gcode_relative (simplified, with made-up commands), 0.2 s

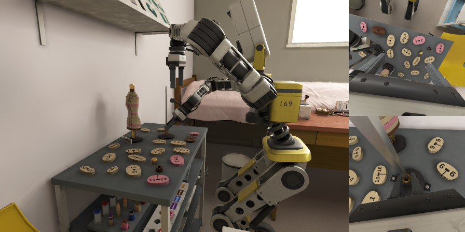R 495 -68 55, 64 30 -71, 42 -91 0, 21. L 375 150 318, 0 0 -100, 0 100 0, 110. Base. Camera 128 1033 391, 27 -93 -23, -96 -28 0

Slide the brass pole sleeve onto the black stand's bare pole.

T1 G91 G1 X-7.0 Y-4.2 Z3.9 A0.0 B0.1 C0.3 S44.3
T2 G91 G1 X-2.8 Y-0.9 Z-5.0 A0.2 B0.3 C1.5 S110.0
